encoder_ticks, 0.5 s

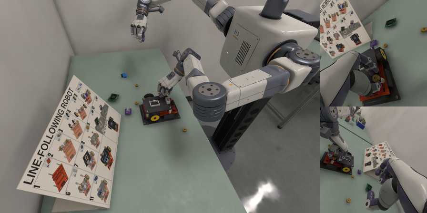R joints 136 70 -142 100 -23 49 108, 516 -284 257, 13 32 -94, 35 87 34, 27, tips 17 18 106, 16 76 107, 6 44 74, -10 40 66, -22 39 59. L joints 82 10 -99 115 45 -101 116, 439 -43 86, 0 0 -100, -98 -18 -1, 23, tips 15 -28 124, 24 -66 126, 7 -65 126, -10 -41 66, -21 -39 60. Torso joints 721. Base. Camera 646 549 657, -20 -65 -73, -97 25 4
3598,2850,436,3185,1782,2604,3281,27,17,18,106,16,76,107,6,44,74,-10,40,66,-22,39,59,2978,2159,917,3357,2557,900,3364,23,15,-28,124,24,-66,126,7,-65,126,-10,-41,66,-21,-39,60,721,0,0,2048

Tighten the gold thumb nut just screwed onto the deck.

3599,2850,436,3186,1781,2604,3282,27,17,18,106,16,76,107,6,44,74,-10,40,65,-21,39,59,2978,2159,917,3357,2557,900,3364,11,15,-33,124,24,-55,126,6,-58,125,-10,-41,66,-22,-39,60,721,0,0,2048
